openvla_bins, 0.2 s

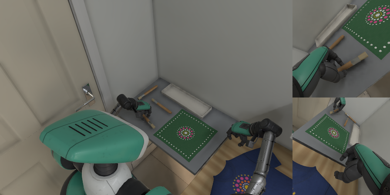R 415 203 1108, 8 68 73, -66 -52 55, 21, tips 15 22 125, 15 72 125, 6 44 74, -10 40 66, -21 39 59. L -3 115 1363, 8 69 72, -82 46 -34, 4, tips 15 -33 124, 16 -60 126, 6 -44 68, -10 -40 60, -21 -40 54. Base. Camera 1090, -10 -69 -72

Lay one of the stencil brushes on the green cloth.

128 128 128 128 128 128 57 128 128 128 128 128 128 128 128 128 128 128 128 128 128 128 143 119 109 127 125 125 0 128 128 128 128 128 128 128 128 127 128 128 127 128 127 127 128 128 128
